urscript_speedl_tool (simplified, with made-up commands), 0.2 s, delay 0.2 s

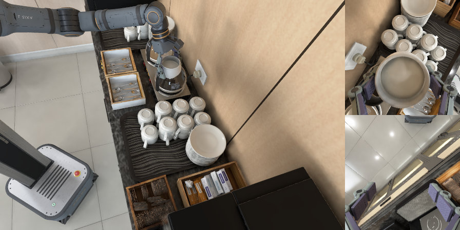R -234 682 -114, 0 100 0, 45 0 89, 106. L 59 672 611, 32 90 -29, -66 0 -75, 87. Camera 943, 8 86 50, 100 -10 0

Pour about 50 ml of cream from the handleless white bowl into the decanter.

right: speedl(in_tool([0.001, 0.001, -0.001, 0.00, 0.00, 0.00]), a=5)
right: rq_move(0)
left: speedl(in_tool([-0.018, -0.120, -0.006, 0.01, 0.61, -0.01]), a=5)
left: rq_move(77)
